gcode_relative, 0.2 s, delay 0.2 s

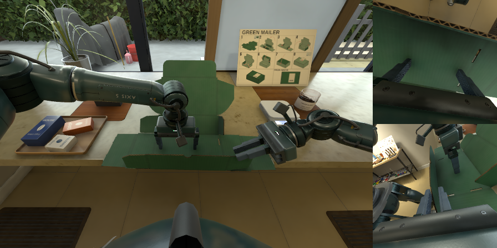R 367 -149 997, -8 89 -44, 99 2 -13, 18. L 446 30 935, 8 0 -100, 2 100 0, 109. Base. Head 0 42. Camera 112 0 1336, 75 0 -67, 0 -100 0

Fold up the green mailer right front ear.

T1 G91 G1 X-30.0 Y-6.3 Z-6.6 A1.7 B-7.0 C5.7 S17.9
T2 G91 G1 X0.0 Y0.0 Z0.0 A0.0 B0.0 C0.0 S110.0
